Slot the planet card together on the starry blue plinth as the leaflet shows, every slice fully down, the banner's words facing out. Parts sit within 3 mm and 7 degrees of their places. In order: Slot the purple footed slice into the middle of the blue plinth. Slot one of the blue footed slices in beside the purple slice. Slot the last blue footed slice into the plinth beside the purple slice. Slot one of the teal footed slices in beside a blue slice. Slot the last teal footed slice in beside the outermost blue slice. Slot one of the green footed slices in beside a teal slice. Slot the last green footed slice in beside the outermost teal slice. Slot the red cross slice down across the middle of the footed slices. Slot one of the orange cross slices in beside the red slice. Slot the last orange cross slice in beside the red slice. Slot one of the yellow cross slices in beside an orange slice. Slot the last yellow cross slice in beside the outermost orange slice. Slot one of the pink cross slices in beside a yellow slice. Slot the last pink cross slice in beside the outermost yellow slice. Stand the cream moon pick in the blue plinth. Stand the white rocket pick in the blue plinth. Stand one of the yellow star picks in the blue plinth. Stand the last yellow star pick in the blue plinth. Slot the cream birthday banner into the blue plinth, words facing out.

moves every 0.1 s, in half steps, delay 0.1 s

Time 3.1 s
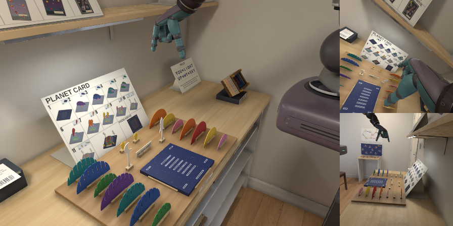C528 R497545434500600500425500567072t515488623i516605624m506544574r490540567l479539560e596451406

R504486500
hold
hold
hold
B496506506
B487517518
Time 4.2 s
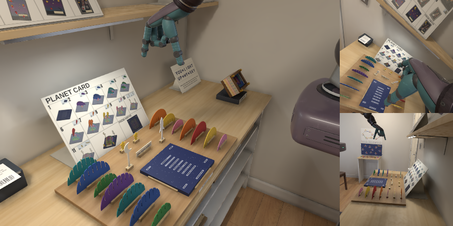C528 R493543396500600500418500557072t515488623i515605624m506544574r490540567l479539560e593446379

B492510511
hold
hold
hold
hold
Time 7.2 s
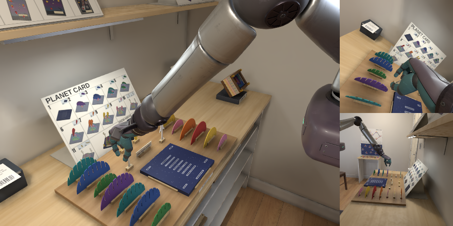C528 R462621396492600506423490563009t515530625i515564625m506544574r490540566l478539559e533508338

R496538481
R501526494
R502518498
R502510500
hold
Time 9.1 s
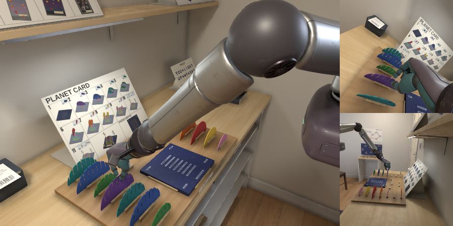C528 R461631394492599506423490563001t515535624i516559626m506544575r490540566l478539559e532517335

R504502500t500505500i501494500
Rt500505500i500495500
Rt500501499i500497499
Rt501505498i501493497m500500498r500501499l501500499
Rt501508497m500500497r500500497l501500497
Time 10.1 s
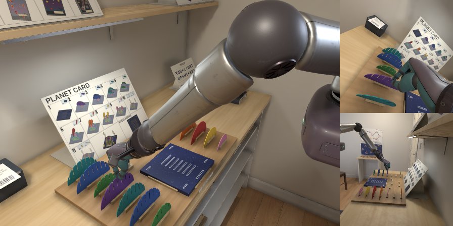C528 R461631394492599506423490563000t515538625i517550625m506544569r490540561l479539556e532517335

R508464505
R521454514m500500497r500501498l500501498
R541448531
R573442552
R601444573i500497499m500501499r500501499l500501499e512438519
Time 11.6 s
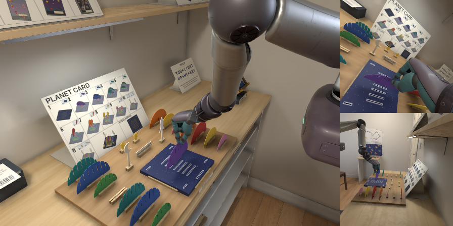C528 R509624429492599506423490563000t515538624i517551625m506545565r490541558l478542552e526511353

R504514502e496522496
hold
R502500500
hold
hold
R501500506496502500500
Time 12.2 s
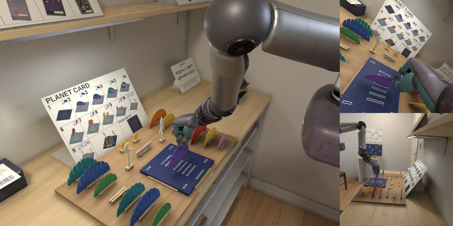C528 R509626429492599506424490564000t515538624i517551625m506545565r490541558l478542552e525514352

R501502512494502497500
R501502512494502497500
R501502506
R502502500
R502504498
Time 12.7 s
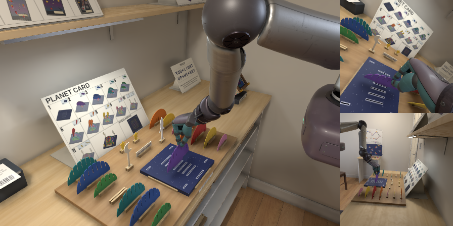C528 R509627430493600503424493565000t515538624i517551625m506545565r490541558l478542552e525512356

hold
hold
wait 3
R502502500
R502506500
R502510500t502509497i500497498r499501499
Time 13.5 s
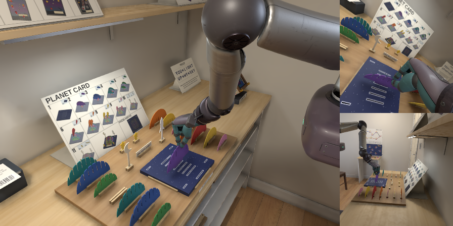C528 R509627430493600503424493565000t515538624i517551625m506545565r490541558l478542552e525513356

R502510502
R502510502
R502510502
R504510500
R504508500
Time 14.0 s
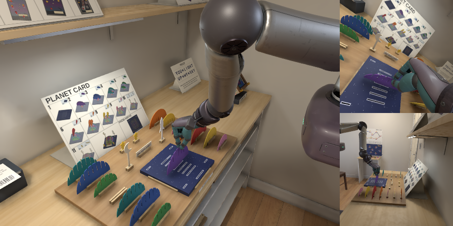C528 R509630430493600503424493565000t515539624i517551625m506545565r490542557l478542552e524516356

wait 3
Rt501507498i500498499
R502500500t500502499i500499500
Rt500499500i500501500
R502496500t500497500i499503501
R502488500t500495500i499505501
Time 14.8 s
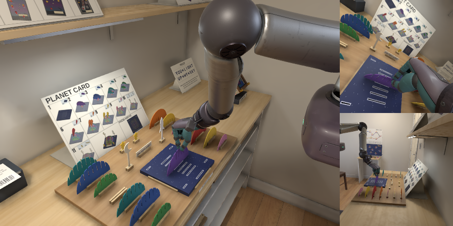C528 R509631430493600503424493565000t515537624i517551625m506545565r490542557l478542552e524516356

R504478500t500487500i498515500m500499504r500499504l500499502
R504466500t500490500i498518501m500499507l501497503
R502456498t500497500i498513500m500499507l500499503e511458493
R495446487i500503499m500499504r501498504
R487442468m500500502l500500502
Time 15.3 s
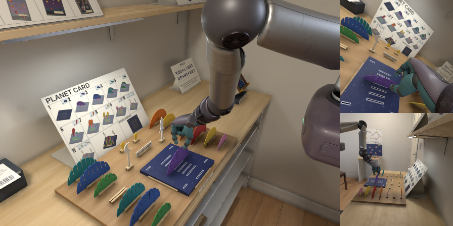C528 R509625430493600503424493565014t515527625i515568627m506543572r490541561l478540555e526509355

R471442435m500500502r500499503
R454448401502498500500r500500502e558436412
R441466371502498502500l501500502e566458386
R435486356r500501501e569486377
R433510352502498502500r500501501
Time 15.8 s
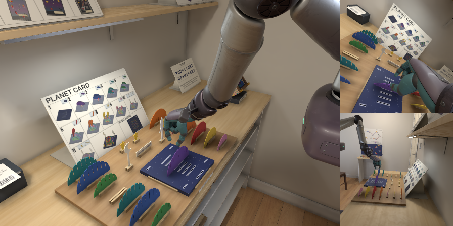C528 R502615415493600504424492564011t515529625i515565625m507543574r490539565l478539557e534498343

R433528354l500500501
R440546365502498500500
R448556382l500499501
R465556414502500500500
R477548447
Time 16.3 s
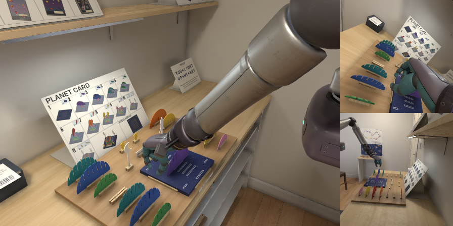C528 R487623384492600505423491563011t515529625i515565625m507543574r490540566l479539559e546508318

R491536475
R497526492
hold
hold
hold
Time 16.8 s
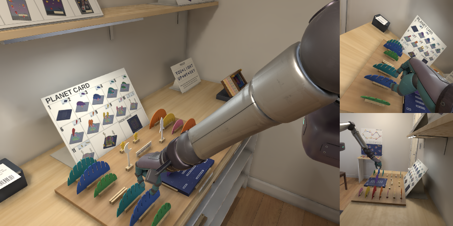C528 R484629379492600506423490563011t515529625i515565625m507543574r490540566l479539559e547514315

hold
R502512500t500505500i500495500
R500522500
R500524498t500505500i500495500
R500516498t500505500i501495500
R502508500500502502500t500505500i501495500
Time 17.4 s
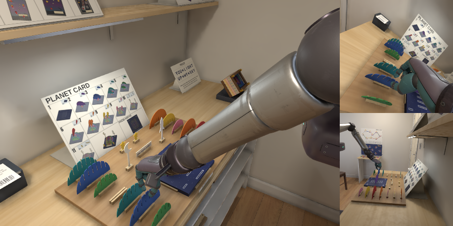C528 R484632379492600506423490563004t515533625i515561625m507543574r490540566l479539559e547517315

Rt500505500i501495500
Rt500505500i500495500
R502498500500500500500t500505500i500495500
Rt500503499i500496499
Rt501507497i502492497m500500498r500500498l500501498
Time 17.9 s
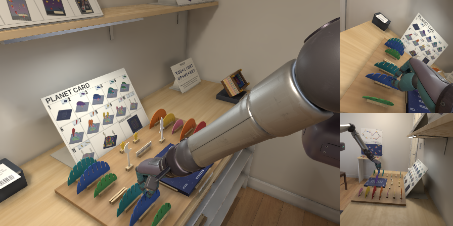C528 R484634379492599506424490564000t515540625i516554626m507543574r490540566l479539559e547519314

R502496500t501508497m500500497r500500497l501500497
R502492500t501509497i501492497m500500497l501501497
R502486500m500500497r500500497l501501497
R504480502m500500497r500500497
R504472502m500500497l500500498
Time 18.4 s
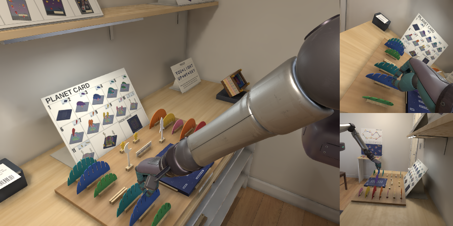C528 R484632378492599506424490564000t515541624i516553625m507543570r490540562l479540556e547517314

R505466507m500500497r500500497l500500498
R512456519
R526448539m500500497r499501498l500501498
R545440569e491444531
R562440597e479444548
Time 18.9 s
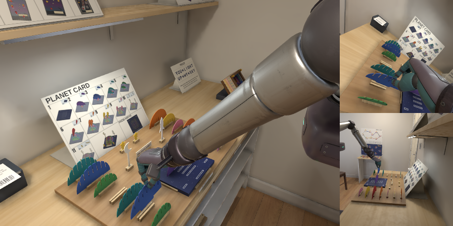C528 R485625381492599506424490564000t515541624i516553625m507543566r490540559l479540553e547510317

R576450619500500502500m500501499r500501499e465456561
R583464631
R586484636502500502500
R586500636
R579522623e430550587
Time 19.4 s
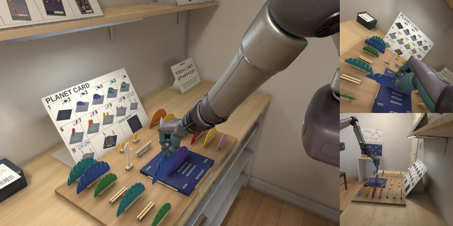C528 R500616405491599506424489564000t515541624i516553625m507544564r490542558l479541552e539502330

R569536606e437572582
R548546574e452574555
R530544543
R514536520
R507526507
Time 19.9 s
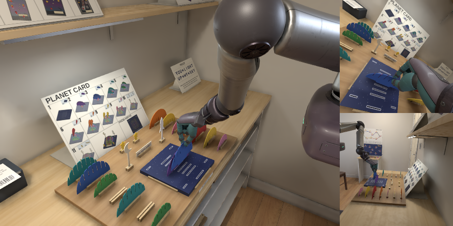C528 R513624426491599507424488564000t515541624i516553625m507544564r490542558l479541552e527516346

hold
hold
hold
hold
R502502500
R504506502500500502500
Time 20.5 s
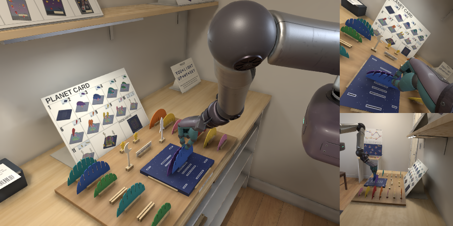C528 R514626426491599507424488564000t515541624i516553625m507544564r490542558l479541552e526518346

R504510504
R504512504498500502500
R502514504498500502500
R504514502
R502514500
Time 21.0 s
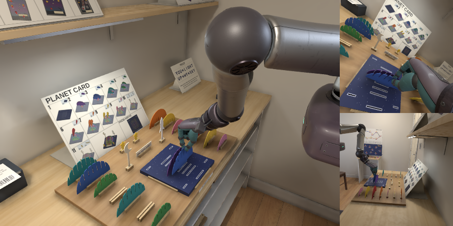C528 R514629427490599506424488564000t515541624i516553625m507544564r490542558l479541552e525521348

R502512500
R502512500
R504512500
R504510500
R502506500
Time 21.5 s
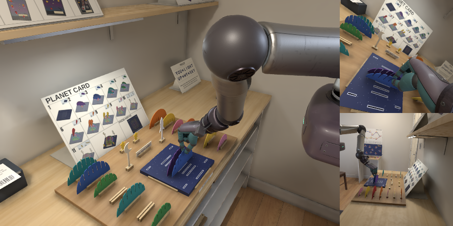C528 R514632427489599506424488564000t515541624i516553625m507544564r490542558l479541552e525524348

hold
hold
Rt501508498i501493498
Rt501504499i501497499
R504500500t500499500i500500499
Rt500497500i500502500
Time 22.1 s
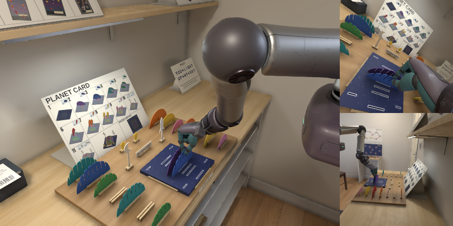C528 R514633427489599506424488564000t515541624i517554626m507544564r490542558l479541552e525524348

R504496500t500495500i499504500
R504488498t500489500i498511500m500500502r500500502l500499502
R506478499t500491500i499510500m500498504r500500504l500499504
R506466499i499507500m500498505r500499503l500499503e507472493
R502456500m500498504r500500502e509462493
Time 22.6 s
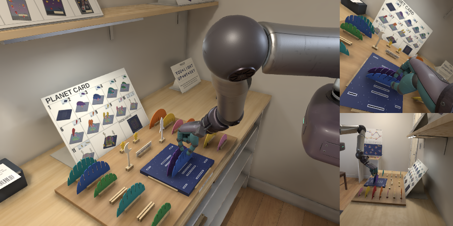C528 R514631426489599506424488564007t515531624i515563625m507544566r490542560l478540554e525523348

R490448497m500499503r500500502l500500502
R473442493m500500502r500500502
R439442485m500500502r500500502
R406446478500498500500r500500502l501500502
R374456471m500501502r500500502e525432491
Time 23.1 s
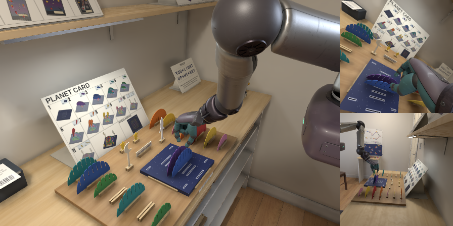C528 R510621425489599506424488564010t515529624i515565626m507542571r490541563l478540557e528511347

R359466465500498498500e521448496
R349480462r500499501l500499501
R347490462m499501501r500499501
R349502464m499501501
R349512464500500500500
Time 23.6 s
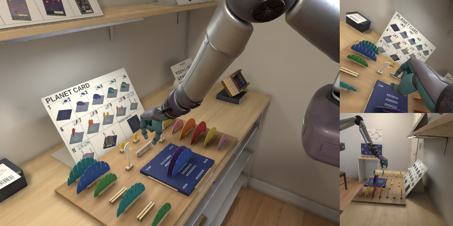C528 R477615418490599506423489563010t515529624i515565626m506543573r490540566l478539559e531500349

R351522464
R355532464500500498500
R371542468
R390548472
R425546482
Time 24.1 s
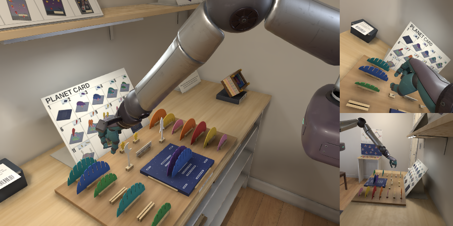C528 R446621411492600506423490563011t515529624i515565626m506543574r490540566l478539559e524511360

R457542487
R484532496
R496524498
hold
hold
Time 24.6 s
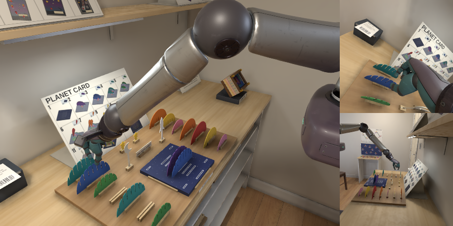C528 R438629409492600506423490563011t515529624i515565626m506543574r490540566l478539559e522519361

R502500500
hold
hold
hold
R504506502t500505500i501494500
R504516502
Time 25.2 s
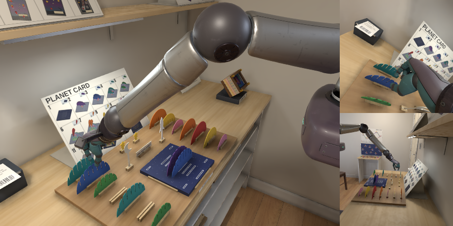C528 R438630409492599506423490563009t515530624i515564626m506544574r490540566l478539559e522520361

R504518502t500505500i501494500
R502514502t500505500i500494500
Rt500504500i500495500
Rt500505500i500494500
Rt500505500i501494500
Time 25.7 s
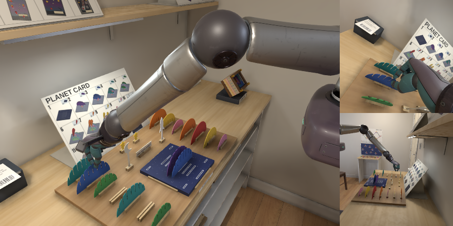C528 R438633409492599506423490563000t515537625i516556626m506544574r490540566l478539559e522523361

Rt500505500
Rt500501499
Rt501506497i501494498m500500499r500500499l501501499
R504496500t501508496i501492497m500500497r500500497l501500497
R502492500t501510497
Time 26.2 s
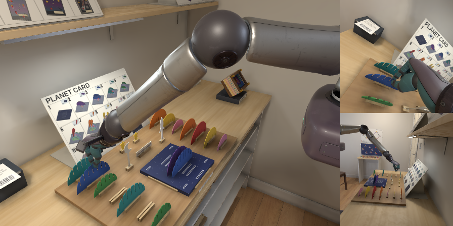C528 R438633409492599506423490563000t515538624i517550625m506544573r490540565l479539558e522523361

R502486500i501495498m500500497r500500497l501500497
R502480500t501510498m500500497r500500497l501500497
R504472500m501500497
R504462500t501510497m501500497r500500497l500501498
R508444501
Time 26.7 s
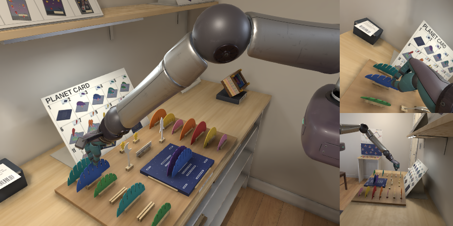C528 R438630409492599506423490563000t515537625i517549625m506544568r490540561l479539554e522520361

R516426504m500500497r500501498l500501499
R535400512
R560386520m500501498l500501499
R593392532500500498500r499501499
R620412541
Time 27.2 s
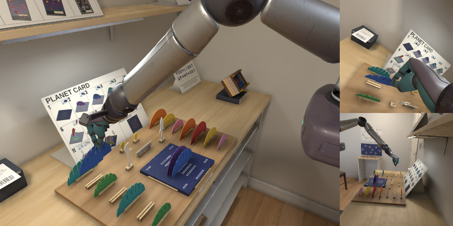C528 R446609412491599506423490563000t515537625i517549625m507545565r490541558l479541553e528499361

R642446549
R653476553
R657508555498500498500e516478484
R655532555
R649554552
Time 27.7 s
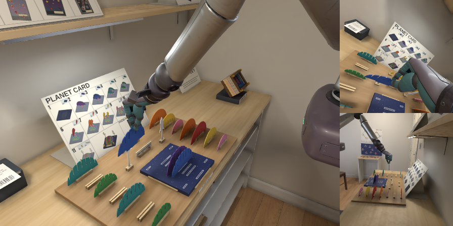C528 R474604421492600506423490563000t515537625i517549625m507545565r490542558l478541552e535487358

R642568549498502498500t502511497i500497499r500501499
R628578546
R610580540
R580570527500500498500e465584506
R550556517
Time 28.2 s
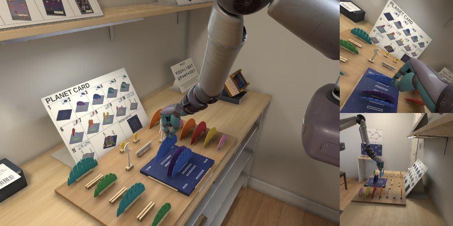C528 R501619430493600505423492564000t515539625i517551625m507545565r490542557l478541552e528499358

R523540507
R512528503
R504514500
R502506500
hold
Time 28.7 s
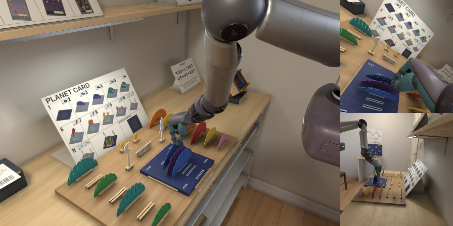C528 R505626432494600505423492564000t515539625i517551625m507545565r490542557l478541552e525510358

hold
hold
R499502506492502495500
R499504510487504489500
R499504512487504489500
R501502508
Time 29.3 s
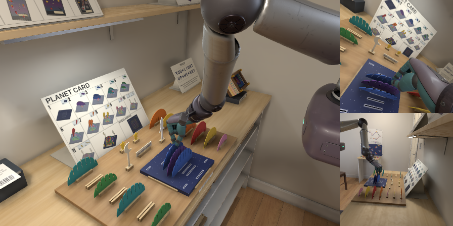C528 R505627432498600501424498565000t515539625i517551625m507545565r490542557l478541552e525508362

R502504500
hold
hold
R502500502
hold
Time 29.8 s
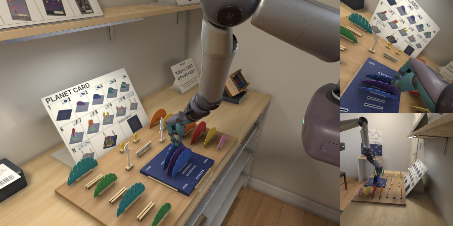C528 R505628433500600499424501565000t515539625i517551625m507545565r490542557l478541552e525505366

hold
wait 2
R502502500
R502504500
R502508500
R502510500
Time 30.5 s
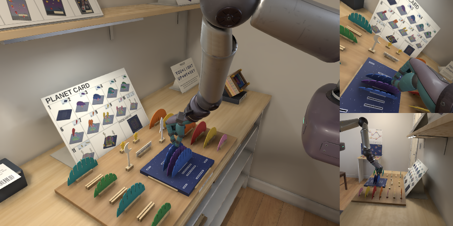C528 R505629433500600499424501565000t515539625i517551625m507545565r490542557l478541552e524506366

R504512500
R504512500
R504510500
hold
hold
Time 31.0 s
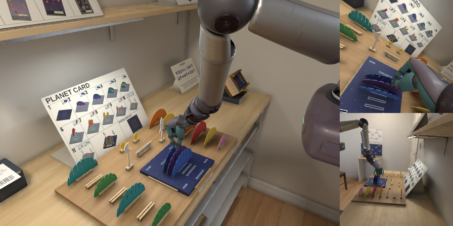C528 R505631433500600499424501565000t515539625i517551626m507545565r490542557l478541552e524508366

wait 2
Rt501507498i501496499
Rt500502500i500499500
R502498502t500499500i500501500
R502496502t500497500i499503501
R500488502t500495499i499506500r500500501
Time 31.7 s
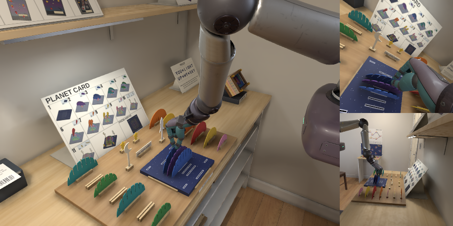C528 R505631433500600499424501565000t515538625i517552626m507545565r490542557l478541552e524509366

R500478502t500488499i497518501m500499505r500500502l500500502
R500466502t500491499i498515499m500500506r500497504l500499503e510470497
R500456500t500496500i499509499m499500506r500497504l500499503
R493446489i500501499m499500502r500498504
R483440472502500502500m500500502r500500502l500500502
